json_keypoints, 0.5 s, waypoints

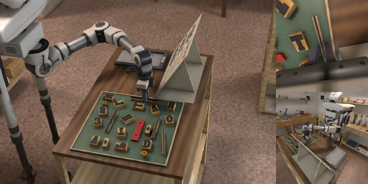R 745 56 37, 1 -1 -100, -1 100 -1, 18. Base. Camera 1181 -1363 1226, -25 75 -61, 96 28 -5
{"arm": {"points": [743.2, 56.9, 156.6, 744.8, 37.2, 36.7, 744.3, 75.2, 36.4]}, "base": [0.0, 0.0, 0.000]}

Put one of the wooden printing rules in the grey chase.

{"arm": {"points": [743.3, 57.3, 156.7, 744.8, 46.5, 36.7, 744.6, 66.5, 36.6]}}
